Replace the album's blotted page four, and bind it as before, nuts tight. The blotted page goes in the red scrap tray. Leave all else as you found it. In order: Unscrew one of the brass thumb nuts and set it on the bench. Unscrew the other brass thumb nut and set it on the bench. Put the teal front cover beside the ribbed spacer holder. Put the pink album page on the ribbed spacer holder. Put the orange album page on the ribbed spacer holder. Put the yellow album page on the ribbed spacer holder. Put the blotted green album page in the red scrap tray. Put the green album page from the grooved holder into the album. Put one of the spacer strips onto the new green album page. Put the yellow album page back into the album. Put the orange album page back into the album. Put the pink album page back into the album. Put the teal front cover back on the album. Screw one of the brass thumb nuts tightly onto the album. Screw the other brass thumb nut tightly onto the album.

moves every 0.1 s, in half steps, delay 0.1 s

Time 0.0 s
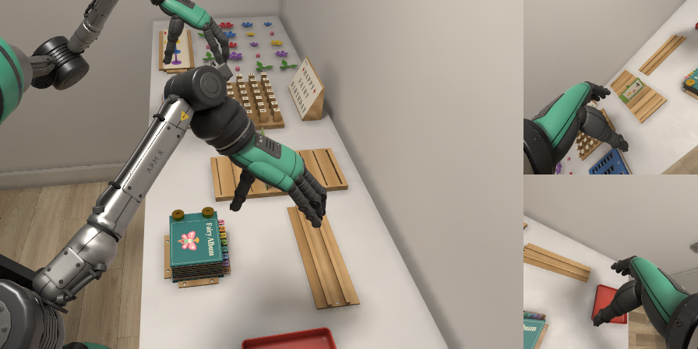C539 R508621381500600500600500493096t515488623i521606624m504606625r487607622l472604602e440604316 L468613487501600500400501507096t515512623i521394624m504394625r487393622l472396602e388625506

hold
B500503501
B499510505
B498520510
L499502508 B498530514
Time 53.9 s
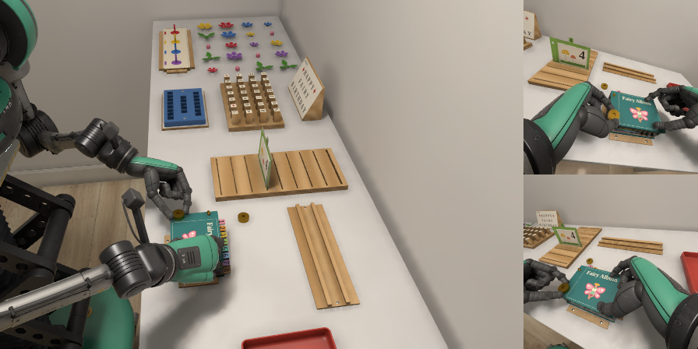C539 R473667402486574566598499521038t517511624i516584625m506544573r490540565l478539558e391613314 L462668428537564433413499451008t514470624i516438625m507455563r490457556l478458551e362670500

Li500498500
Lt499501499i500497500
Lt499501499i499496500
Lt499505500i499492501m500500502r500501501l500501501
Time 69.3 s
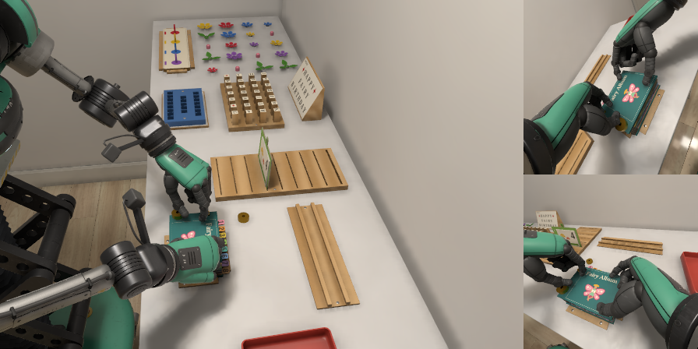C539 R473667402486574566598499521039t518509624i517583625m506544573r490540565l478539558e391613314 L468666426504600497410505544001t521457619i515425626m506456574r490460566l478461559e407653507

L483502500t486533505
Lt487538505
Lt489540504
Lt491540503
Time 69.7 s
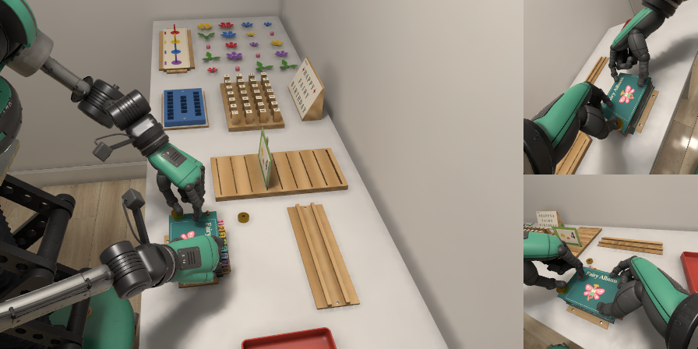C539 R473667402486574566598499521039t517510624i516584625m506544573r490540565l478539558e391613314 L466665425504600497410505544011t512467621i515425626m506456574r490460566l478461559e407653507

Lt495537501
Lt496538501
Lt498538500
L487520512503500503500t499539499
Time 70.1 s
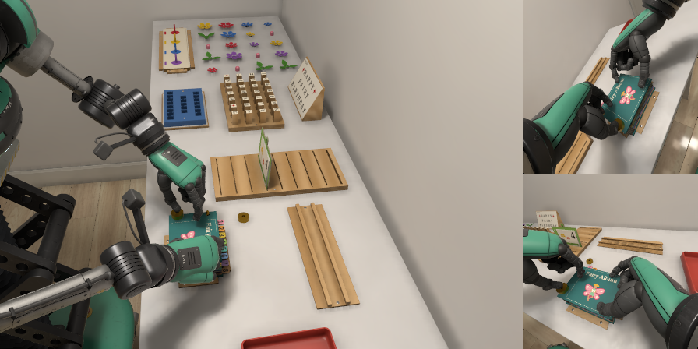C539 R473667402486574566598499521039t518510624i517583625m506544573r490540565l478539558e391613314 L467664425504600497410505544018t511473623i515425626m506456574r490460566l478461559e408652507

L479518518505500504500t499539498
L476524519t500539498
L478532515503502503500t500539499
L481534512t500540500
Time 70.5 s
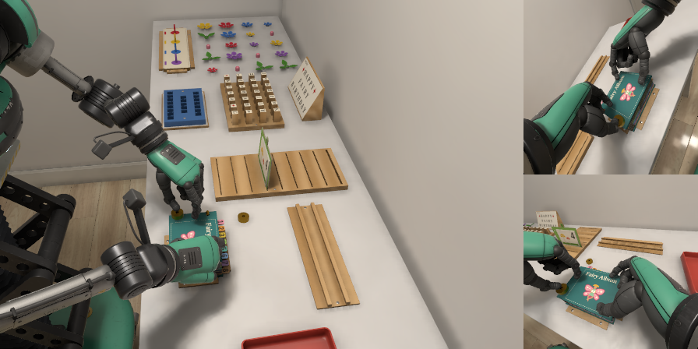C539 R473667402486574566598499521039t518509624i517583625m506544573r490540565l478539558e391613314 L465664427504600498410505544013t514468621i515425626m506456574r490460566l478461559e407653508

L482534509t500539502
Lt501539502
Lt502538503
Lt503539503
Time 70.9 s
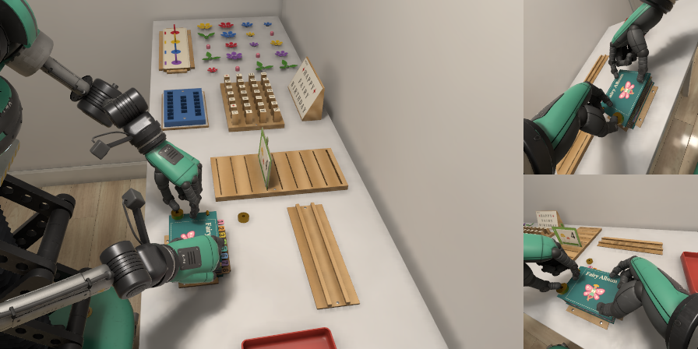C539 R473667402486574566598499521039t517510624i516583625m506544573r490540565l478539558e391613314 L464665427504600498411505544009t515465620i515425626m506456574r490460566l478461559e406653509

Lt503538504
L486524504t504537504
L480514503504500506500
L480512502t505537504
L481510500
